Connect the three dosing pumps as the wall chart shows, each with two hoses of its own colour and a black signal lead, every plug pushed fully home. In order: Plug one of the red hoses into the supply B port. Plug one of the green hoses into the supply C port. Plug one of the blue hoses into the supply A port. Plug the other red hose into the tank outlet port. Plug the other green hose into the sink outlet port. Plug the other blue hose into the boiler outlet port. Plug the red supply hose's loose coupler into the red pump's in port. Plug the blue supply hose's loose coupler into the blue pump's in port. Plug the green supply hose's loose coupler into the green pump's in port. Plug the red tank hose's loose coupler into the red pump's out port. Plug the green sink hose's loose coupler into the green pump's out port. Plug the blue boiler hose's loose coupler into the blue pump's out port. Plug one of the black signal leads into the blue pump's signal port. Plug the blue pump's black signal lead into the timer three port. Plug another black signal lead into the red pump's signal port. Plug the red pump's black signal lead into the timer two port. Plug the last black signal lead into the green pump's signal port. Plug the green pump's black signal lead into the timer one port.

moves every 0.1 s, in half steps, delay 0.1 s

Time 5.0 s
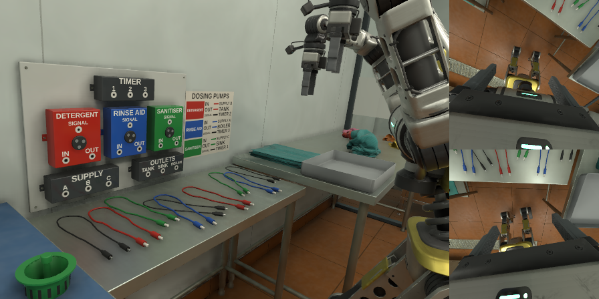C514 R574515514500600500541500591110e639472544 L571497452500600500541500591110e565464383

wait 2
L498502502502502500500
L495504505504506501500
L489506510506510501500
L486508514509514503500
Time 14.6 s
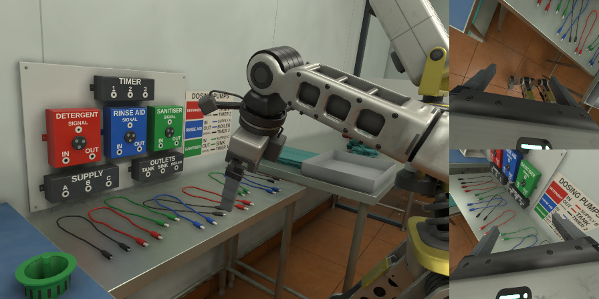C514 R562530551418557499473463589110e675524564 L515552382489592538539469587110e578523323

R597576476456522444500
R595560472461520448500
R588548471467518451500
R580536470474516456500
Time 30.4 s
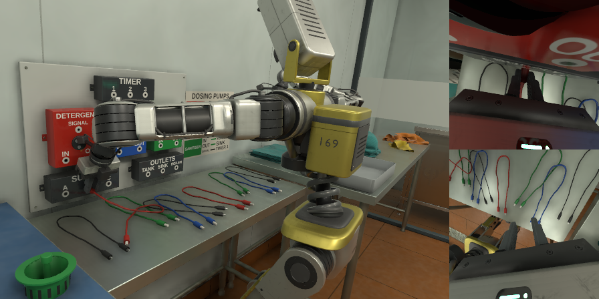C514 R550552566470593479516526595030e635522573 L406600480463588531564500577014e455531400

hold
hold
L504498497
L513482492500498500500
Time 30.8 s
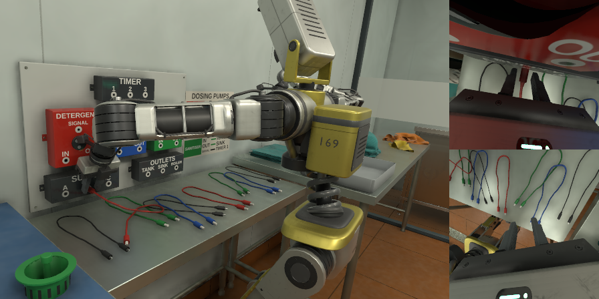C514 R550552566470593479516526595030e635522573 L406600480463588530564500577030e455531400

L524462484500494500500
L540446475500476498500
L556446470497452494500
L559464476494430487500e492480515
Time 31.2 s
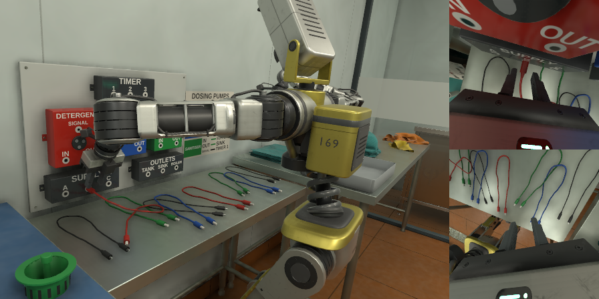C514 R550552566470593479516526595030e635522573 L412593476461588527557500582030e457528395

L554486485492416475500e483484543
L553502491494410464500e481494554
L553508491499408460500e485500545
L551510491508408460500
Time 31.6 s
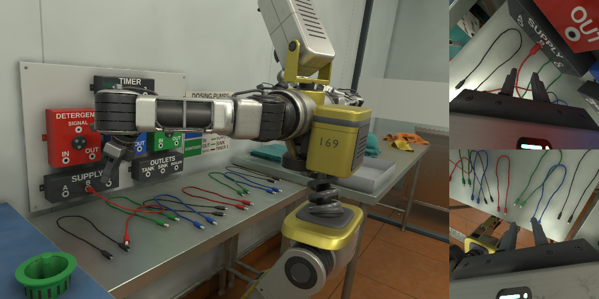C514 R550552566470593479516526595030e635523573 L425588472472596499493499600030e454526403

L550508494512408465500
L552508493512408476500
L550506494508408487500
L550508494500408498500
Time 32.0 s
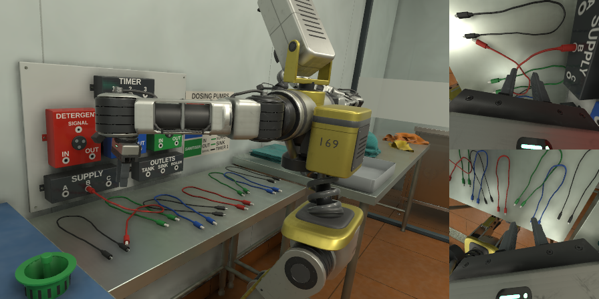C514 R550552566470593479516526595030e635523573 L436590471496600496431500572030e454528402

L550508494489408506500
L550508494475408508500e490498538
L549508492464408506500e487496557
L549508492459408499500
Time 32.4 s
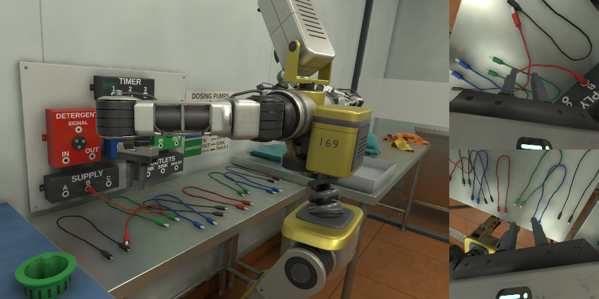C514 R550552566470593479516526595030e635522573 L447592469499598482401501512030e453528409

L549508492458408493500
L550510494466408490500
L550514494474408488500
L545532492486416490500
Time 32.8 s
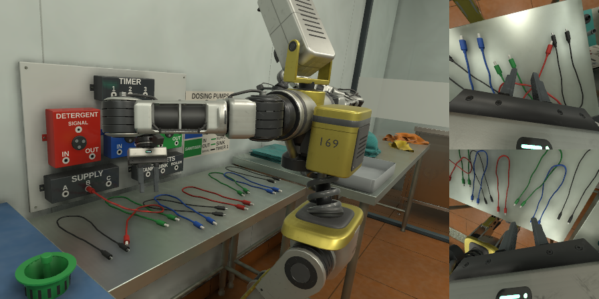C514 R550552566470593479516526595030e635522573 L456593468520591463412501453030e452531417

L538552496495428495500
L524556498500454498500
L510548498500480500500
L502530500500494500500
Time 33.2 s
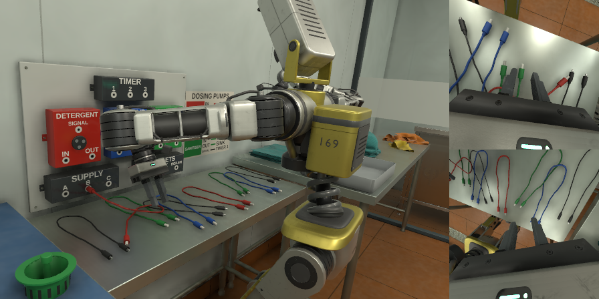C514 R550552566470593479516526595030e635522573 L464603466542587473446500416030e453537412

L500514500
L500504500
hold
hold
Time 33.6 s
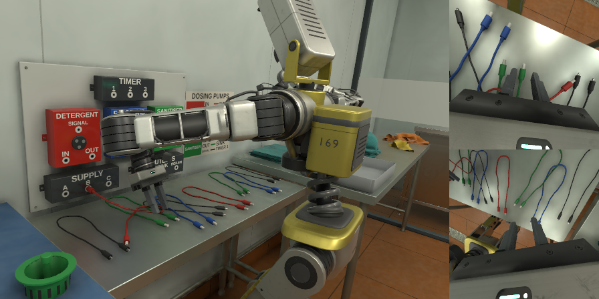C514 R550552566470593479516526595030e635522573 L465607466543587474449500414030e453539412

L500524498
L499548496500502500500e502514510
L502550498
L500536500500502500500
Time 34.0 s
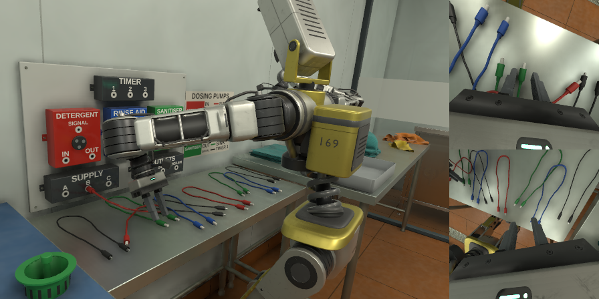C514 R550552566470593479516526595030e635522573 L465614466543586474448500415030e454541413

L500522498
L500510500500500500470
hold
hold
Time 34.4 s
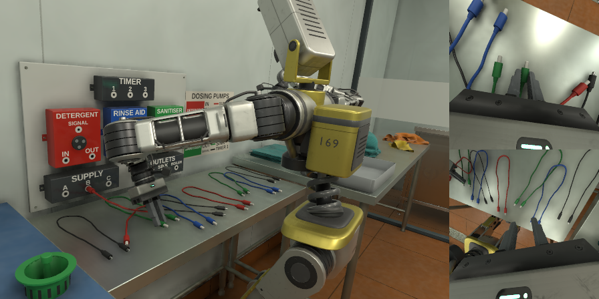C514 R550552566470593479516526595030e635522573 L465618466543586473448500415013e454543415

hold
L500496500
L500480500
L500460500
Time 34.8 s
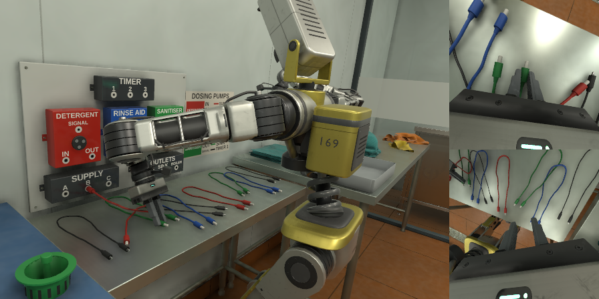C514 R550552566470593479516526595030e635522573 L465617466543586473448500415014e454543415

L500430500
L498406500500502500500
L492390503500510500500
L485394505500524500500
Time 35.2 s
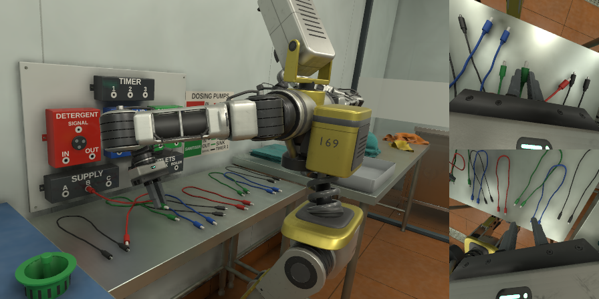C514 R550552566470593479516526595030e635522573 L464597466542587473445500416014e453534411

L469436511502550502500
L455484520505572505500e493470554
L449512523514584512500e495468543
L451516522527588514500e499480508
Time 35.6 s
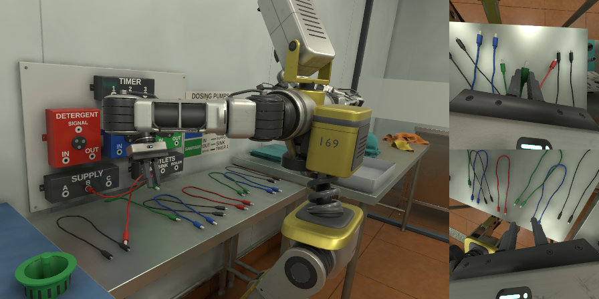C514 R550552566470593479516526595030e635522573 L456590470522590462413501451014e452527420

L457516521536588510500e501490480
L458512525542588507500
L460510527541590501500
L462510525534590494500
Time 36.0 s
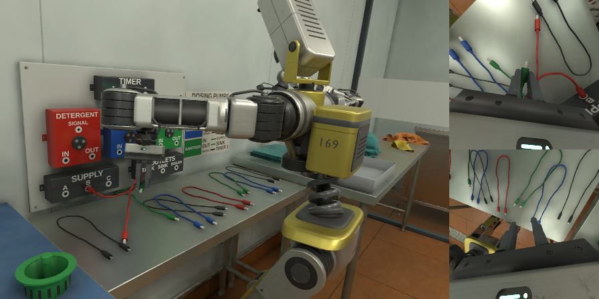C514 R550552566470593479516526595030e635523573 L447592474499598480400501508014e452526415

L463510522523590492500
L463510522513590494500
L465510522500592502500
L467510522492594513500
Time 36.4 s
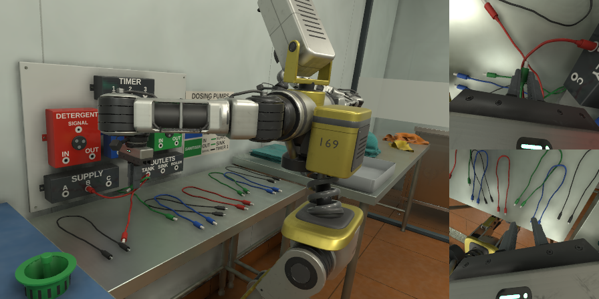C514 R550552566470593479516526595030e635523573 L439595479497600497427500569014e453528410

L471510519486592525500
L471510519488592535500
L473510519493592542500
L473510519499592543500
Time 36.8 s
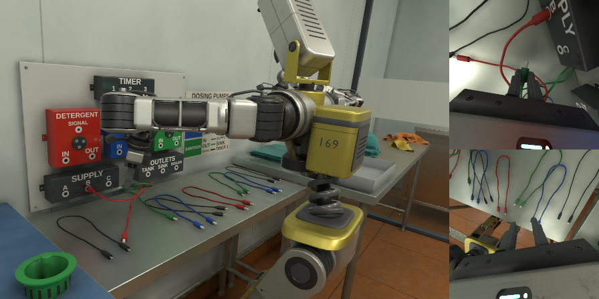C514 R550552566470593479516526595030e635523573 L433597484473596498489499599014e452528415

L475510518506590534500
L477510518508584523500
L482506513507564515500
L489504508503542508500
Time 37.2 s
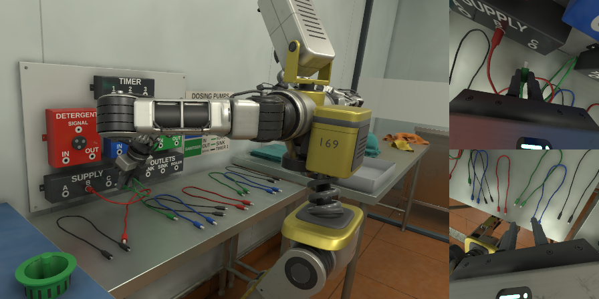C514 R550552566470593479516526595030e635523573 L427599488459587527555500584014e454529405

L493502505500522502500
L496502503500510500500
hold
hold
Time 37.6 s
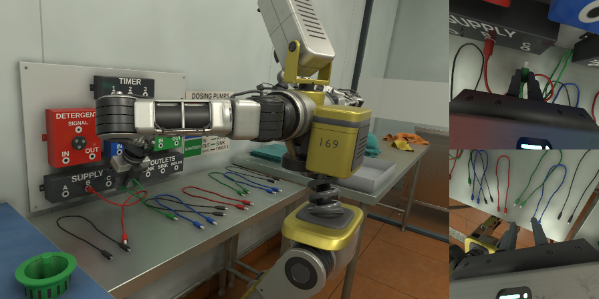C514 R550552566470593479516526595030e635523573 L426600489461587532564500577014e454529403

hold
hold
hold
hold
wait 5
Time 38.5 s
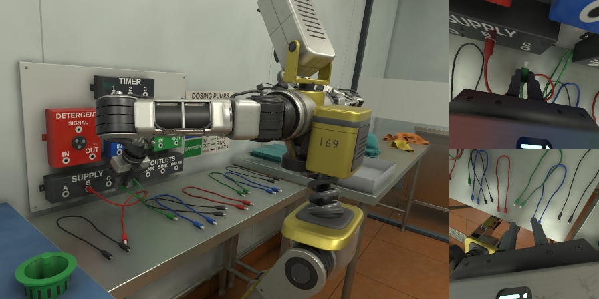C514 R550552566470593479516526595030e635523573 L426600489461587532563500577014e454529403

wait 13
L484502503497500494500
L473502507494500491500
L473502511495500493500
L480500512
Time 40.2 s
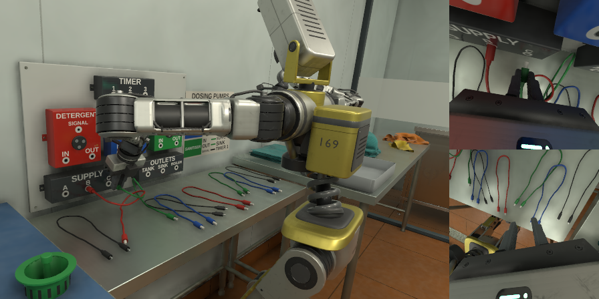C514 R550552566470593479516526595030e635523573 L422600490465589529563500578014e453528406

L484500513e496492515
L484500513
L480500515
L477498518
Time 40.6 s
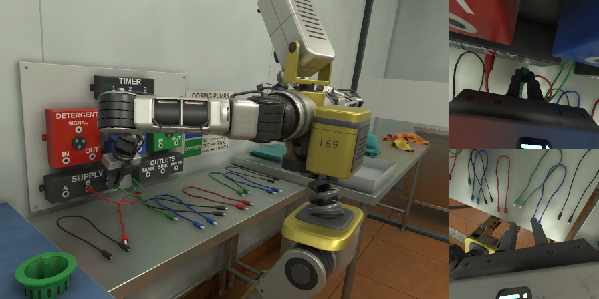C514 R550552566470593479516526595030e635523573 L419600492466590528563500578014e453528409

L477498518
L479496518
L489498508
L502498500
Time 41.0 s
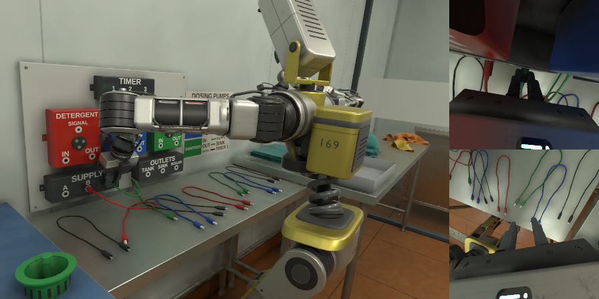C514 R550552566470593480515526595030e634523573 L417600494467590527563500578014e452528412

L504498497
hold
hold
L500500500
hold
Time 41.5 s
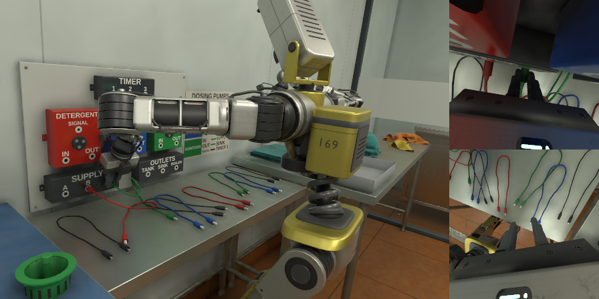C514 R550552566470593479516526595030e634523573 L417600494465589529563500578014e452528411

hold
hold
L502500500500500500516
hold
hold
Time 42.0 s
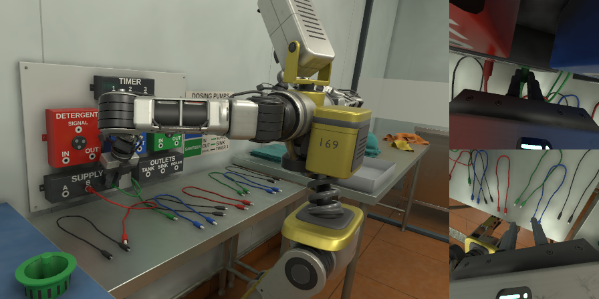C514 R550552566470593479516526595030e634523573 L417600494465589529563500577026e452528411

hold
L500498498
L509482492
L522464484500496500500
L542448473500482500500
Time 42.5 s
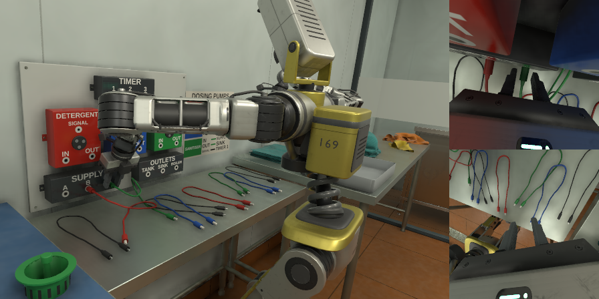C514 R550552566470593479516526595030e634523573 L418599493465589529563500577030e453527410

L559442466497462496500
L568458468494442491500
L568482472493426483500
L567500477494418475500
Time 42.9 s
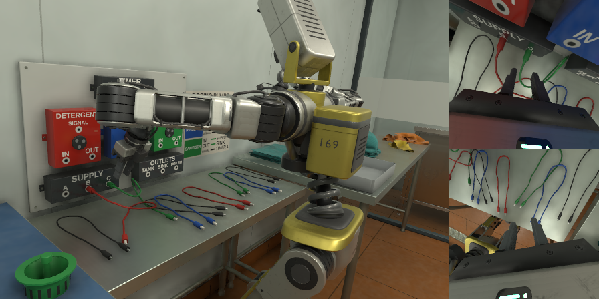C514 R550552566470593479516526595030e634523573 L430588486462591518541500591030e453523406

L567506479497414468500e494500537
L568510481502414465500e497502519
L568508482508416466500
L568508481511416472500
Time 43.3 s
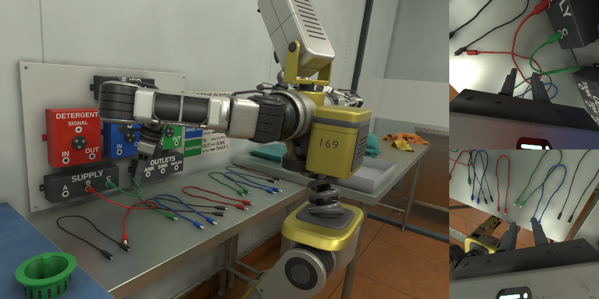C514 R550552566470593479516526595030e634523573 L444589482478598496479499598030e452523412

L566508481510414478500
L566508481506414489500
L566508481500416498500
L566508481490416504500e499496518
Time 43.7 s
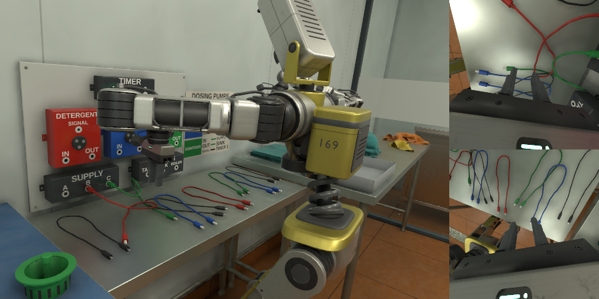C514 R550552566470593479516526595030e634523573 L459590477497600496425500566030e453526408

L564508481479414508500
L564508481468414505500
L566510481464414502500
L566510481461414496500
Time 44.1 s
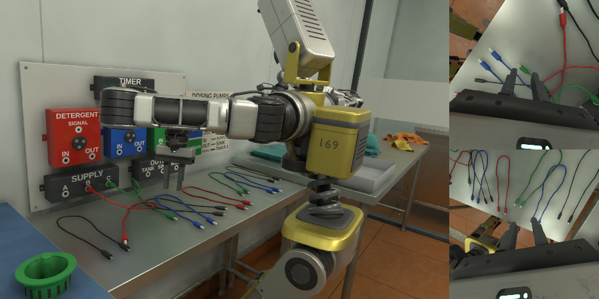C514 R550552566470593479516526595030e634523573 L475592472501597477400501501030e452526419

L566512481464416490500
L562528481472422489500
L554548483480432489500
L535556490488454492500
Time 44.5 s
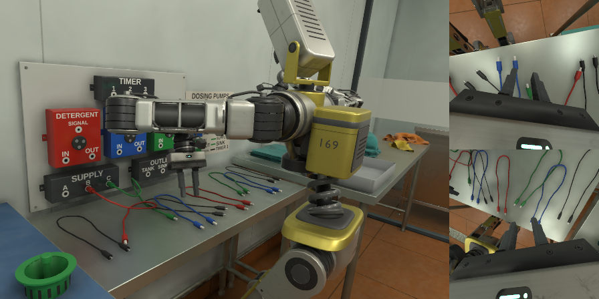C514 R550552566470593479516526595030e634523573 L487596469523590462414500449030e452531423

L515552495495478497500e503524495
L506534499500492500500e502512500
L502516500e500502500
L500506500e500502500
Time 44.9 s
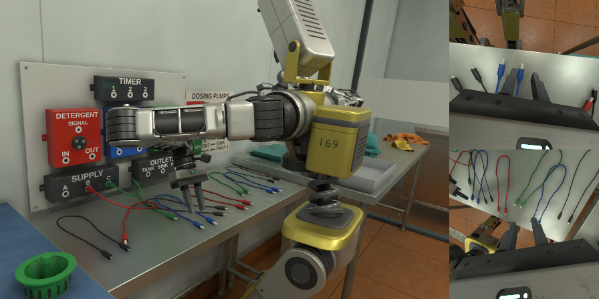C514 R550552566470593479516526595030e635523573 L492606467534586463428500431030e452537422

hold
hold
L500524502
L502548502500498500500
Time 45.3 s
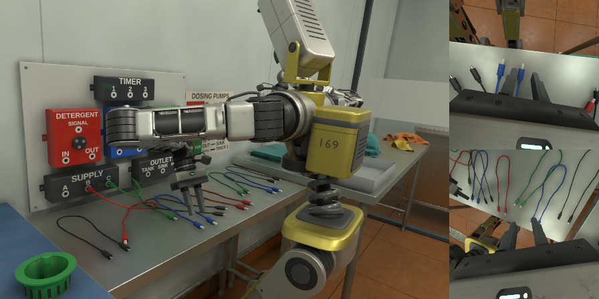C514 R550552566470593479516526595030e634523573 L492607467534587464428500431030e452537422

L502548500
L500536500
L500522500
L500510500500500500470
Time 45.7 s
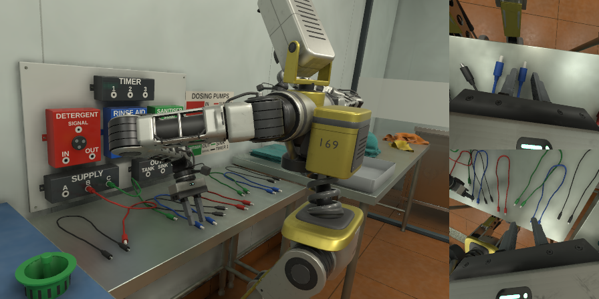C514 R550552566470593479516526595030e634523573 L492616467535587464428500430030e453542423

hold
hold
hold
L500496500
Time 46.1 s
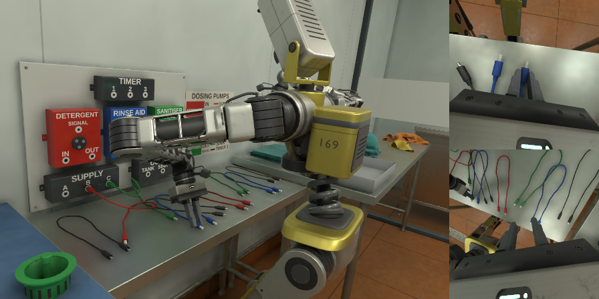C514 R550552566470593479516526595030e634523573 L492617467535586464428500430014e453543423

L500480500
L500458500
L500426500
L496402499500502500500
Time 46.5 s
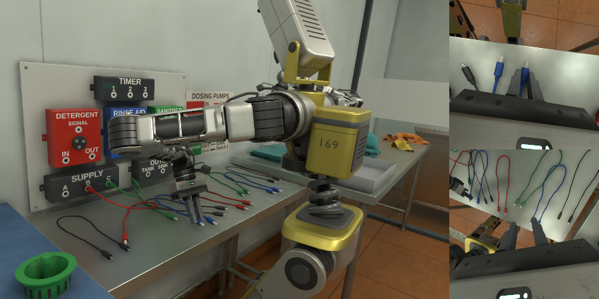C514 R550552566470593479516526595030e634523573 L492611467535587464428500430014e453538422

L480390499500508500500
L457394497500514500500
L422432497502524502500e498454488
L392476496507534505500
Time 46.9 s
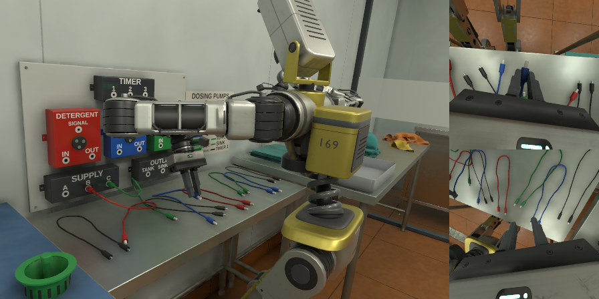C514 R550552566470593479516526595030e634523573 L488591467532587463425500434014e452530419

L380502496509540507500
L377512494512542508500
L383516491518548509500
L391518490524558508500
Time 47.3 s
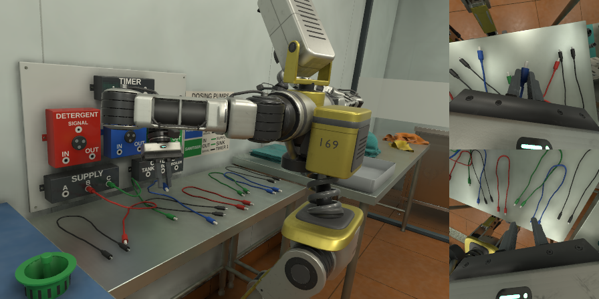C514 R550552566470593479516526595030e635523573 L463588466519591462410501457014e452526416

L403516490532568507500
L413512488535574504500
L420510485535580500500
L426510484530582495500
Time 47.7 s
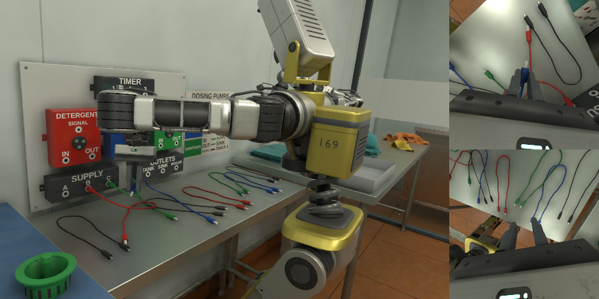C514 R550552566470593479516526595030e635523573 L440592464499598482401501512014e454527402

L431510485521584492500e510500466
L433510487512584496500e504498487
L438510490501588504500
L444512493492590512500
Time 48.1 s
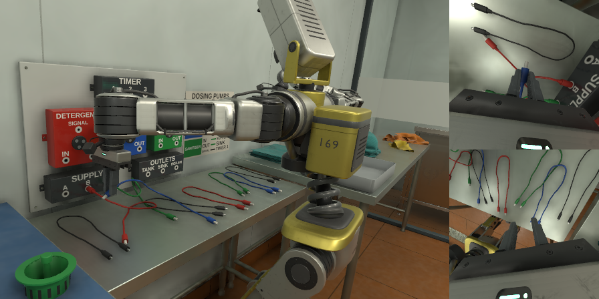C514 R550552566470593479516526595030e635523573 L427594461497600496422500562014e456527398

L449512496486592523500
L453510500488592535500
L458510501493592542500
L460512503499592543500
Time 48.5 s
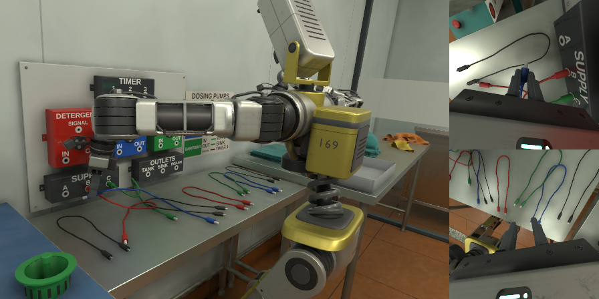C514 R550552566470593479516526595030e634523573 L414596460474596497487499599014e457528396

L462512504504592536500e524504447
L466510506506586525500e523500454
L474506504507566515500
L482504501505544505500
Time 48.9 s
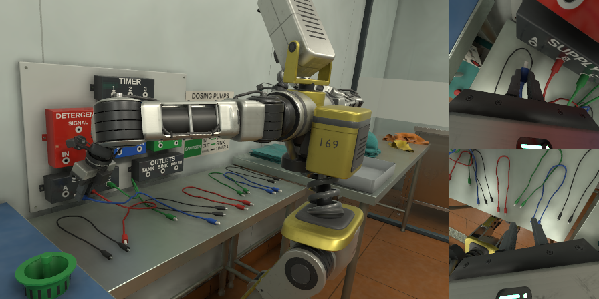C514 R550552566470593479516526595030e635523573 L406599461458588524550500587014e461529386

L490502502502524502500
L496500501500510502500
hold
hold
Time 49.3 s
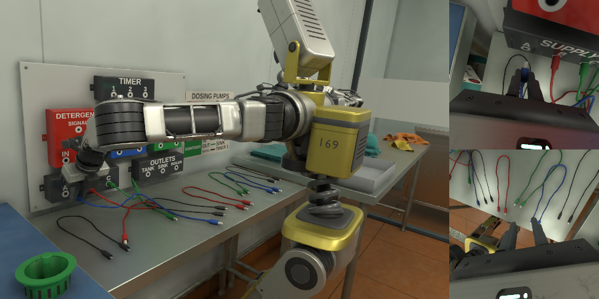C514 R550552566470593479516526595030e635523573 L404599462461586532563500578014e461529386

hold
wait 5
L484502503498502498500
L470504505497504496500
L471504509
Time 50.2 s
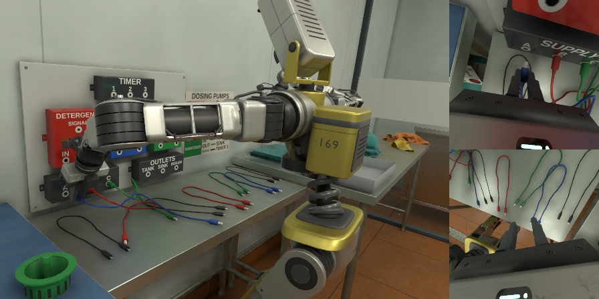C514 R550552566470593479516526595030e635523573 L403599462461587531563500577014e461529386

L480502512
L484500513
L484500513
L482498515
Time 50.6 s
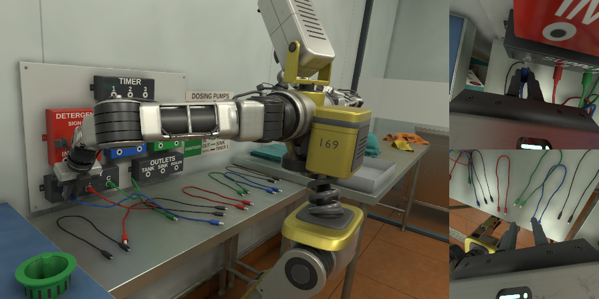C514 R550552566470593479516526595030e634523573 L398600464463587531564500577014e458530392

L479498518
L475498520
L479498518
L489498510
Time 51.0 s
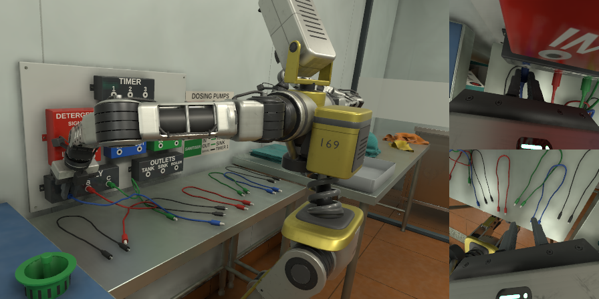C514 R550552566470593480515526595030e634523573 L395600466464588530564500577014e457530396

L502500500
L504500499
L504500497
hold
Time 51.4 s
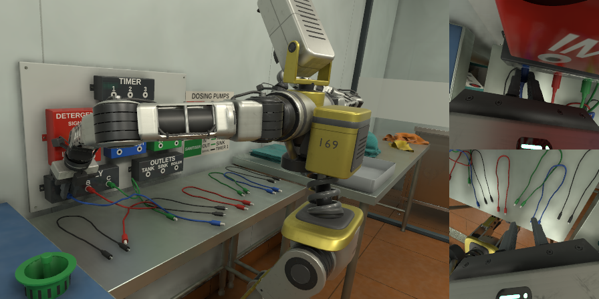C514 R550552566470593479516526595030e634523573 L395600466463587531564500577014e457530394

hold
L504498499500500498516
hold
R500502498 L500498498500500500500
